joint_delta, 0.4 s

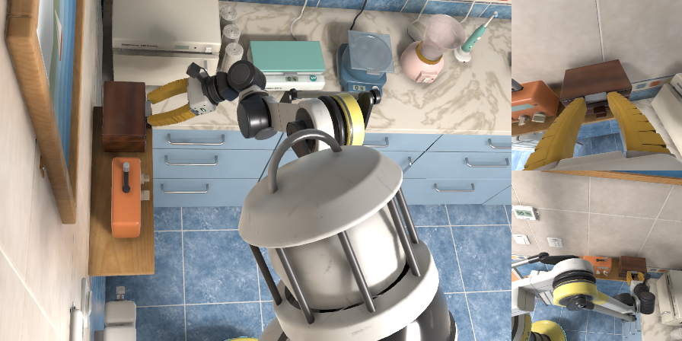R joints -13 72 148 -127 -79 -82, 653 356 86, 0 81 -59, 100 0 0, 42. Torso joints 491. Camera -75 410 1376, 39 -21 -89, -8 -98 19

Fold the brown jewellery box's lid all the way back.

R505471490500496497494
